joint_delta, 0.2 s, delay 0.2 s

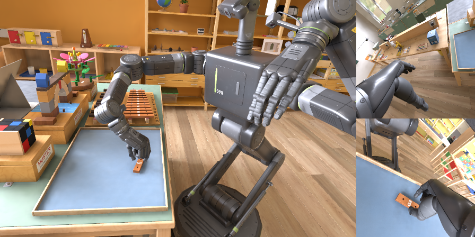R joints 93 27 -105 73 131 -74 -97, 474 -87 44, -1 0 -100, -68 73 1, 17, tips 15 25 124, 15 69 125, 7 44 74, -10 40 66, -21 39 60. L joints 97 65 -37 112 83 -113 38, 416 343 402, 0 0 -100, -100 0 0, 96, tips 15 12 123, 21 -106 124, 4 -106 125, -13 -107 122, -28 -104 102. Torso joints 215. Base. Camera 862 548 586, -60 -67 -44, -76 65 7

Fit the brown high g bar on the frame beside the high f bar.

R496502499502497503498499t500500501i500500500m500500500l500500500 B500500500
